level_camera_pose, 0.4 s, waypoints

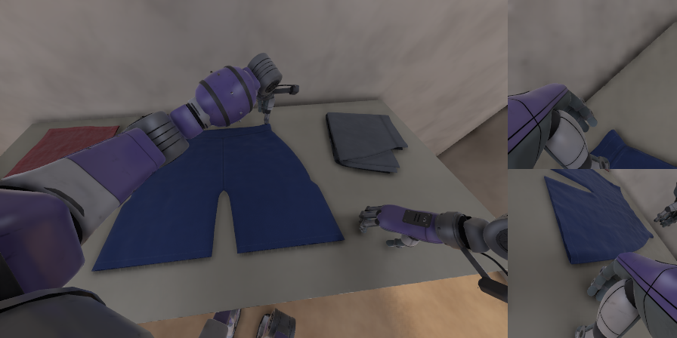R 321 456 116, 9 100 0, -77 7 63, 46, tips 15 16 124, 21 77 126, 4 78 125, -12 78 122. L 48 398 531, 0 100 0, -8 0 -100, 46, tips 15 -16 124, 21 -77 126, 4 -77 125, -12 -78 122. Base. Head 20 54. Camera 1260, 0 81 58, 100 0 0
R580614279509600500423507563046t500500500i500500500m500500500r500500500 L512599383500600500492500400046t500500500i500500500m500500500r500500500 B500500500 E500500

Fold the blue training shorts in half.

R564608282503600500403503523046t500499500 E499500
